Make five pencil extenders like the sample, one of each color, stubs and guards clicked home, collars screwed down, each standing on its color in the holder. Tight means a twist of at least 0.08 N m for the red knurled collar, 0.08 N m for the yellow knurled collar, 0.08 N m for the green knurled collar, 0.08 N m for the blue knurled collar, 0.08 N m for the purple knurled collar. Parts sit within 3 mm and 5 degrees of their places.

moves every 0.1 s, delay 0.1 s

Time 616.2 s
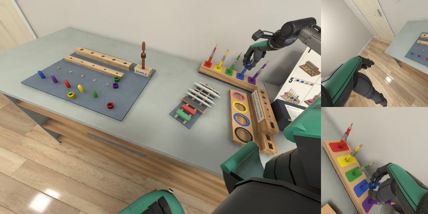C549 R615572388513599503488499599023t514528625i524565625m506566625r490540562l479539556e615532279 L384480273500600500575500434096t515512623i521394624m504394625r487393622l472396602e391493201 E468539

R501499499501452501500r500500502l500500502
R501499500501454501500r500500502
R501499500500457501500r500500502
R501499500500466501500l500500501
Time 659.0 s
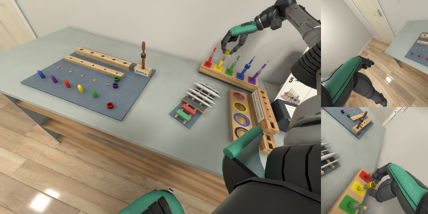C549 R589564402504599511410499543015t516531624i524561626m507561625r489543556l478542551e592526309 L385480273500600500575500434096t515512623i521394624m504394625r487393622l472396602e391493201 E468539

R499503502
R499504502
R500504501
R500504499
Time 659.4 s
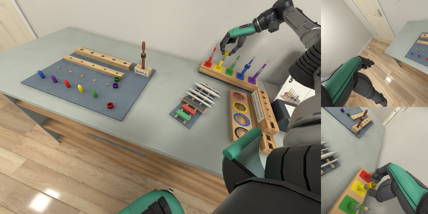C549 R589566403504599511410499543015t515531624i524561625m507561625r489543556l478542551e591526310 L385480273500600500575500434096t515512623i521394624m504394625r487393622l472396602e391493201 E468539

hold
hold
hold
R500506500
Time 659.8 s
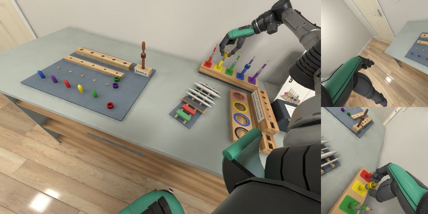C549 R589567402504599511410499543015t515531624i524561625m507561625r489543556l478542551e592526310 L385480273500600500575500434096t515512623i521394624m504394625r487393622l472396602e391493201 E468539

R501511500t502510497
R501510499
R500505499
R500502500
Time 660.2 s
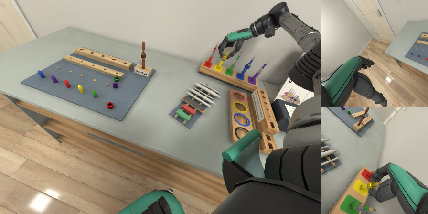C549 R589571402504599511410499543015t515531624i524561625m507561625r489543556l478542551e593528309 L385480273500600500575500434096t515512623i521394624m504394625r487393622l472396602e391493201 E468539

hold
R500500500
hold
hold
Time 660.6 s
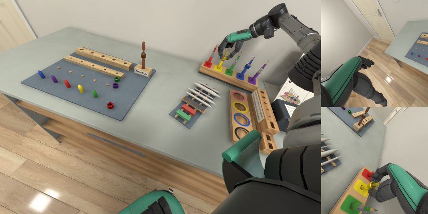C549 R589571402504599511410499543015t515531624i524561625m507561625r489543556l478542551e593528309 L385480273500600500575500434096t515512623i521394624m504394625r487393622l472396602e391493201 E468539

R500500500500501500500
R500501500500504500500t502511497i498493498m499495498
R500501500499517500500
R500502499499530500500
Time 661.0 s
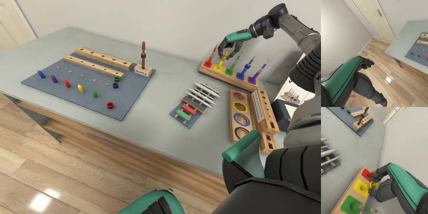C549 R589571402504599510412499548015t515531624i524561625m506561625r489543556l478542551e596528306 L385480273500600500575499434096t515512623i521394624m504394625r487393622l472396602e391493201 E468539

R499502499500538500500
R499502500500543499500
R498502502500547499500
R498502502501549500500
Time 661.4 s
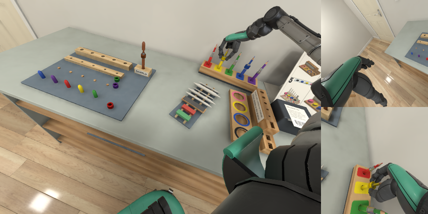C549 R589571402509600505451500587015t515531624i524561625m506560625r489543556l478542551e606532297 L385480273500600500575500434096t515512623i521394624m504394625r487393622l472396602e391493202 E468539

R499502501501550500500
R500502501500552500500
R500502502500555499500
R500502502499556499500e474486528 Le500501500
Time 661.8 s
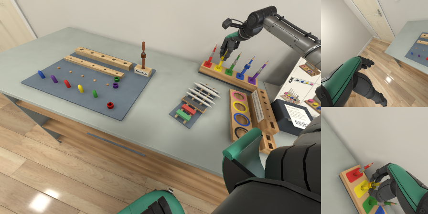C549 R589571403508600498522500597014t515531624i524561625m506560625r489543556l478542551e603531299 L385480273500600500575500434096t515512623i521394624m504394625r487393622l472396602e391493202 E468539

R500501502499557499500
R501500502499557499500
R500501502499556498500
R499500500500542498500
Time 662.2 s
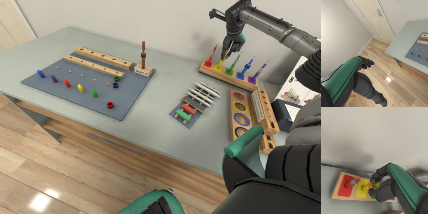C549 R589571403503600492586502551014t515531624i524560625m506560625r489543556l478542551e587525313 L385480273500600500575500434096t515512623i521394624m504394625r487393622l472396602e391493202 E468539

R499500499500521499500e476495514
hold
R500500500
hold
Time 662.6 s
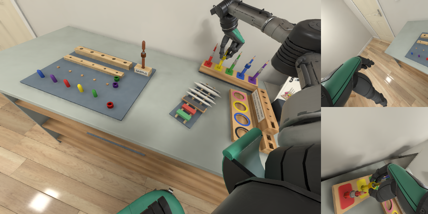C549 R589571403501600491597501525014t515531624i524561625m506560625r489543556l478542551e581523316 L385479273500600500575500434096t515512623i521394624m504394625r487393622l472396602e391493202 E468539

hold
hold
R500500500500499500500t501508498i499495498m500497499
R500500500500494500500t500502500i500499500m500499500
R500501500499476500500t500499500i500501500m500501500
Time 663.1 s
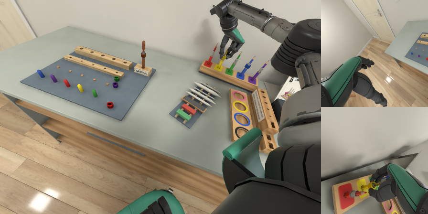C549 R589571403501600491597501526015t515531624i524561625m506560625r489543556l478542551e582523316 L385480273500600500575500434096t515512623i521394624m504394625r487393622l472396602e391493202 E468539

R499501500499457500500t500499500i500501500m500501500
R499501498500446500500t500498500i500502500m500502500
R500500498500444500500t500498500i500502500m500503500
R500500498500444500500t500498500i500502500
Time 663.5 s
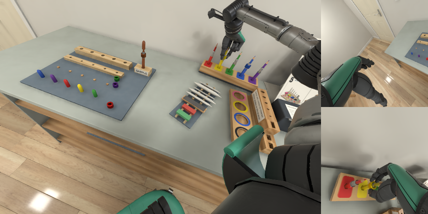C549 R588571403508599493563500577019t515529624i524563626m506563626r489543556l478542551e599528304 L385480273500600500575499434096t515512623i521394624m504394625r487393622l472396602e391493202 E468539

R500500498500445501500
R500500498501446501500t500500499i500502500m500502500r500498503l500498504
R501500499501448501500t500501500r501497504l500499503
R502500499501450501500m501501500r500498507l501498506
